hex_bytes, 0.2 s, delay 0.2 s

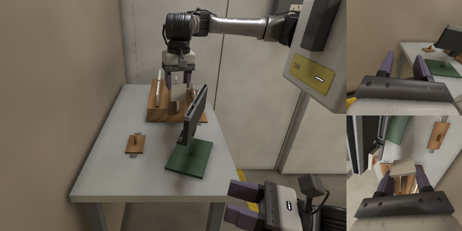R 19 257 655, -1 100 2, -96 0 -27, 51. L 119 331 260, -94 -1 33, 33 0 94, 48. Base. Camera 474, 1 50 87, 100 -2 0

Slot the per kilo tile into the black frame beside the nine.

9C798C79E7E87F849A9078008008008008008007E8800800800
